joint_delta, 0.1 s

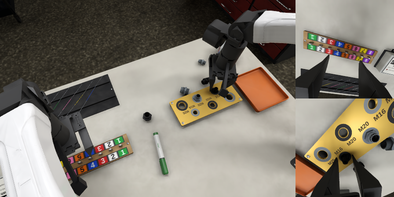R joints 15 30 86 64 89 55, 411 -165 35, 0 1 -100, 64 77 1, 36. L joints -6 29 69 81 93 -9, 415 351 115, 1 5 -100, 5 100 5, 75. Camera 241 217 612, 42 -23 -88, -52 -85 -3

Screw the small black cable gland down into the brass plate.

R500500500500500489500
